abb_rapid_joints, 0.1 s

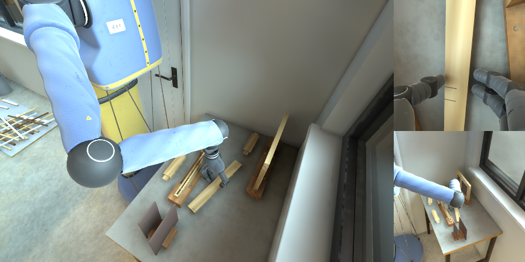R joints 71 26 -106 101 -67 -34 -11, 685 -53 30, 22 -2 -97, -97 11 -22, 48, tips 0 -36 176, 15 34 178, -15 34 178. Torso joints 924. Base. Camera 921 -528 929, -42 55 -72, 79 62 2
MoveAbsJ [71.4,25.6,-106.0,101.1,-66.7,-34.0,-10.8], vmax, fine, tool0;
g_MoveTo 48.2;
Set_thumb [0.0,-36.3,176.2];
Set_index [15.2,34.4,177.9];
Set_middle [-15.2,34.4,178.0];
Set_torso [923.6];
Set_base [0.0,0.0,0.0];

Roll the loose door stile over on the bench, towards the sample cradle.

MoveAbsJ [71.4,25.6,-106.0,101.1,-66.7,-33.9,-10.9], vmax, fine, tool0;
g_MoveTo 40.4;
Set_thumb [0.0,-32.3,176.2];
Set_index [15.2,29.4,177.9];
Set_middle [-15.2,29.4,178.0];
